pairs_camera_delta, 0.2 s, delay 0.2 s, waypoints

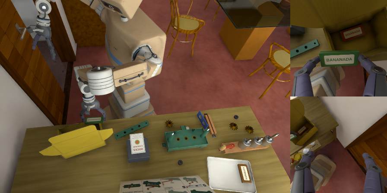R -554 -242 964, -28 83 49, -87 -43 24, 126, tips 0 -74 146, 0 74 147. L -289 131 1002, -1 78 63, -99 5 -9, 97, tips 0 59 146, 0 -55 147. Base. Camera 1047, 5 -56 -82

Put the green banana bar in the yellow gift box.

R: position x=+0 y=+0 z=-1 | L: position x=-27 y=+14 z=-11 rotation rx=+2.1 ry=-3.2 rz=-3.1 grip=-15 thumb thumb_x=+0 thumb_y=-12 thumb_z=+1 index index_x=+0 index_y=+16 index_z=+0 | base forward=+0 left=+0 turn_left=-0.1
